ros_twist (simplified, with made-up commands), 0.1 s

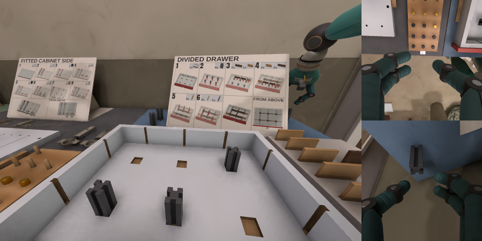R 566 -611 71, 30 -34 -89, 74 67 0, 34, tips 0 -26 145, 12 25 146, -12 25 147. L 373 289 234, 0 -1 -100, -38 -93 1, 31, tips 0 25 146, 12 -24 147, -12 -23 147. Base. Head -15 23. Camera 197 -24 198, 89 -24 -40, -26 -96 0

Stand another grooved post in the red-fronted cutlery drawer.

right_twist: {linear: {x: -0.026, y: -0.002, z: -0.029}, angular: {x: 0.00, y: 0.00, z: 0.00}}
right_gripper: {position: 0.033}
right_thumb: {thumb_x: 0.000, thumb_y: 0.000, thumb_z: 0.000}
right_index: {index_x: 0.000, index_y: 0.000, index_z: 0.000}
right_middle: {middle_x: 0.000, middle_y: 0.000, middle_z: 0.000}
left_twist: {linear: {x: 0.000, y: 0.000, z: 0.000}, angular: {x: 0.00, y: 0.00, z: 0.00}}
left_gripper: {position: 0.031}
left_thumb: {thumb_x: 0.000, thumb_y: 0.000, thumb_z: 0.000}
left_index: {index_x: 0.000, index_y: 0.000, index_z: 0.000}
left_middle: {middle_x: 0.000, middle_y: 0.000, middle_z: 0.000}
cmd_vel: {linear: {x: 0.000, y: 0.000}, angular: {z: 0.00}}
head: {pan: 0.00, tilt: 0.00}
